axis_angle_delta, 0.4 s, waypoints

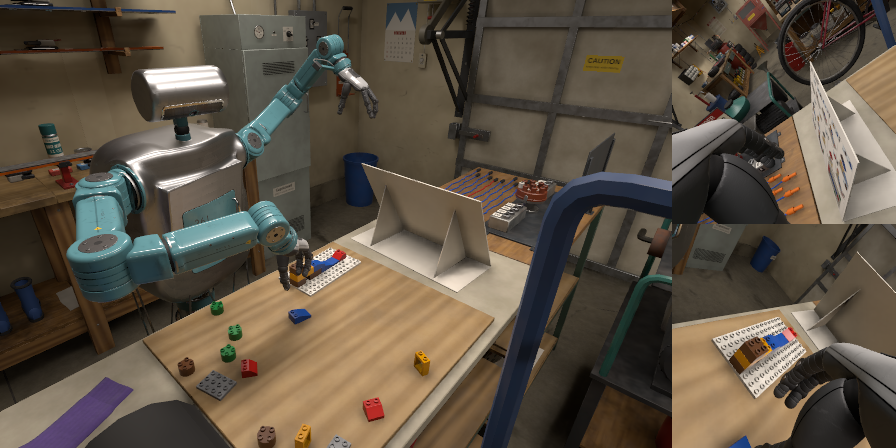R 456 -69 122, 0 0 -100, -2 100 0, 49, tips 15 15 125, 24 79 125, 6 79 125. L 347 478 407, 0 0 -100, -100 0 0, 96, tips 15 12 123, 21 -106 124, 4 -106 125. Base. Camera 909 -708 657, -42 79 -45, 88 47 1

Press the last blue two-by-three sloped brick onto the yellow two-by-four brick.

right position: 1.4 -1.1 -3.1; rotation: 0.01 0.01 -1.00 23.3; gripper: 5.0; thumb: 0.0 -0.1 0.0; index: 0.0 0.0 0.0; middle: 0.0 0.0 0.0
left position: 0.0 0.0 0.0
base: 0.0 0.0 0.0
